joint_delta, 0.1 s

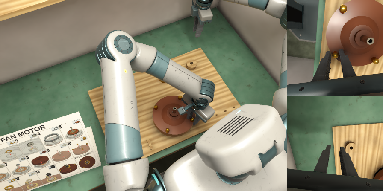R joints 98 44 -102 84 -84 84 -38, 680 -330 177, 0 0 -100, -98 22 0, 27. L joints 106 -13 -116 119 90 -57 -125, 323 -124 84, 0 0 -100, 96 29 0, 26. Torso joints 761. Base. Camera 21 214 1128, 42 -16 -89, -41 -91 -3

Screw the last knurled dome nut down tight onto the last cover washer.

R501500500500500501500500 L504499498499506506881500 B500500500
